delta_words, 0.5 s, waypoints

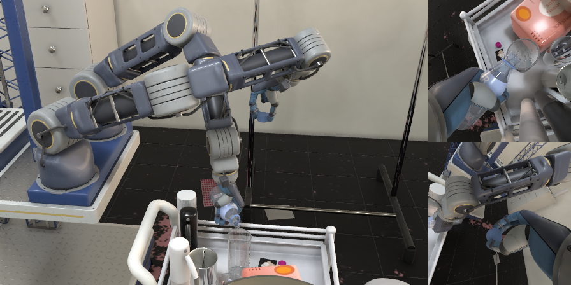R 123 521 1106, 0 100 0, -77 0 64, 23, tips 12 21 104, 19 56 106, 5 56 105, -8 36 47. L 15 781 1013, -51 83 -25, -80 -56 -22, 0, tips 15 -33 99, 17 -43 100, 4 -35 101, -9 -42 99. Camera 913, 0 48 88, 100 0 0

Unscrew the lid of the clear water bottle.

R right 0 close 15t502519494i499489497m500491496r500500500 L right 0 tipaway 0t506462474i500515492m501510494r500501500
